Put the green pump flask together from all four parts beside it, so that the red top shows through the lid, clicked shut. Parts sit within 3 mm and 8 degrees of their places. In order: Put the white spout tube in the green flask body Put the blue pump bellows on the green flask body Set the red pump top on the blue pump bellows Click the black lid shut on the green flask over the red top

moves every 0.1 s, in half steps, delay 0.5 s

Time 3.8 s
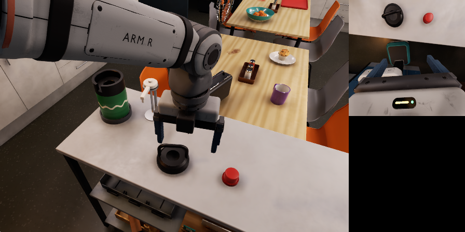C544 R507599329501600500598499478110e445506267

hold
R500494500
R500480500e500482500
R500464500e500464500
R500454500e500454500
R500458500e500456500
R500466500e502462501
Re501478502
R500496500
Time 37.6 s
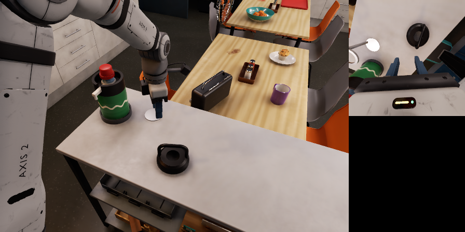C544 R488627383500600500522500402042e460512314

R504522495499508498500
R501508498500504500500
hold
R500500500
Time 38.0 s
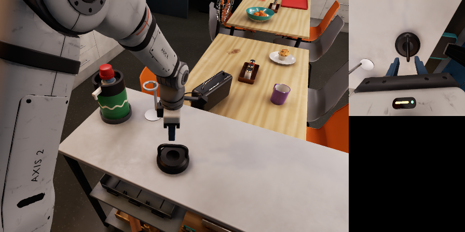C544 R499642372499600500495500400042e469515316

hold
hold
R498512501500498500500
R494526505
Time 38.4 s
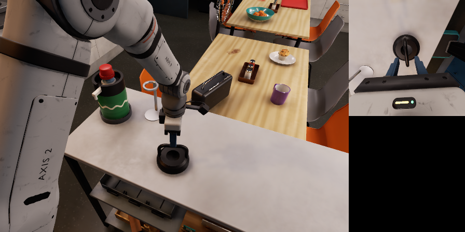C544 R500645371500600500491500400042e470517317

R494540505500498500500
R497544503500498500500
R498540499500498500500
R500528500
R498514499
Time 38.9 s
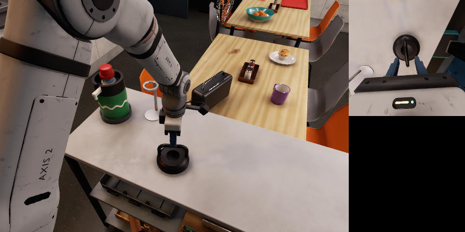C544 R499646371500600500492500400042e470517318

hold
hold
R500500500500500500460
R500500500500500500460
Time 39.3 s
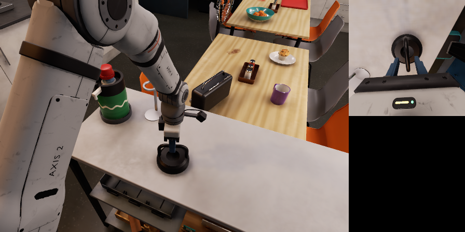C544 R499655372500600500493500400042e472522323

R500500500500500500460
R501500498500500500467
hold
hold
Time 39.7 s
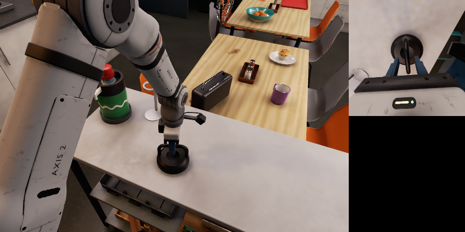C544 R498657372500600500493500400042e473523324

hold
hold
hold
hold
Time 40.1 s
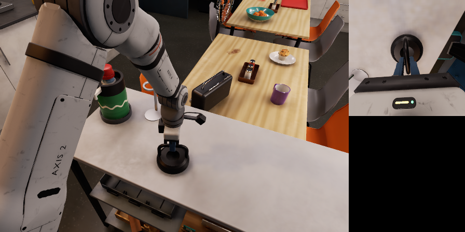C544 R498657372500600500493500400013e473523324

R499480502
R497458503500502500500
R488432513500504500500
R475418522500506500500
R464412535500508500500
R458412542500510500500
R452416548500508500500
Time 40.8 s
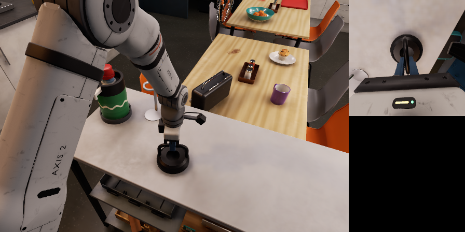C544 R498656372500600500493500400012e472522323

R449418551500508500500
R446422553500508500500
R444424554500508500500
R443428556500508500500
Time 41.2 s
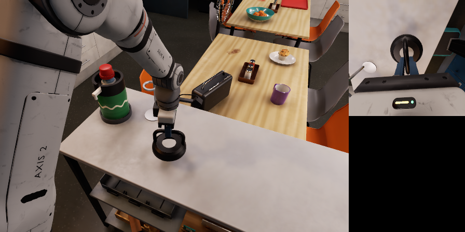C544 R494640376500600500489500401012e466515317

R443430558500510500500
R440432559500510500500
R438434559502508501500
R438436561502508501500
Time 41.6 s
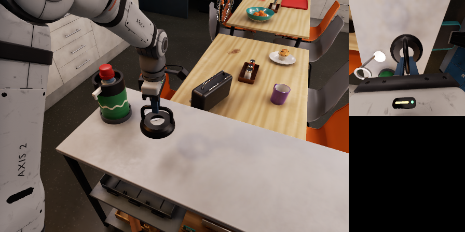C544 R483622387500600500483500402012e458511314

R437438562500508500500
R435440564500508500500
R434444566500508500500
R432448567500508500500
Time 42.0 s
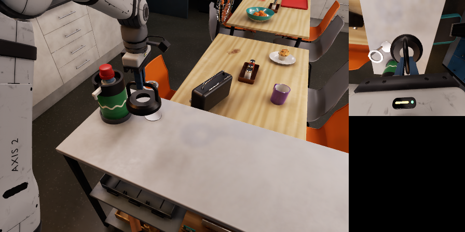C544 R471607399501600499476499403012e452511316

R431454569502508501500
R428466572502508501500
R429480570499508502500
R438514561500508500500
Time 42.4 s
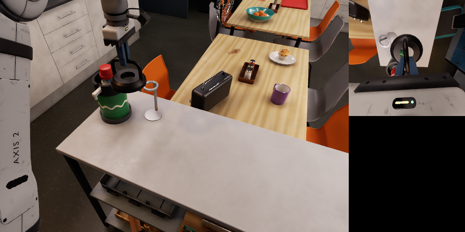C544 R457594412501600500470500405012e447515322

R454544547500508500500
R474548523
R492538506502502501500
R501520498
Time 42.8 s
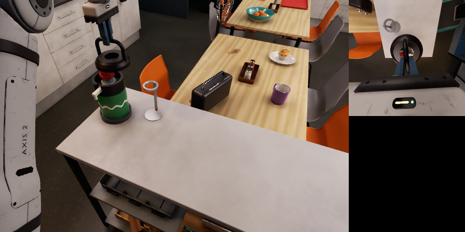C544 R443584426501600500464500407012e441524333

hold
R500500500
hold
hold
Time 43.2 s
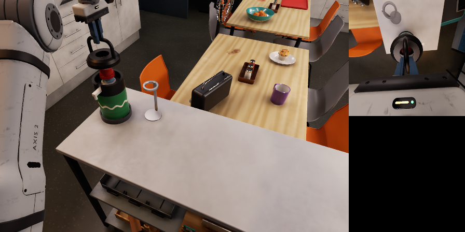C544 R432592437500600499460499409012e436537344

hold
hold
R500514500
R498530499
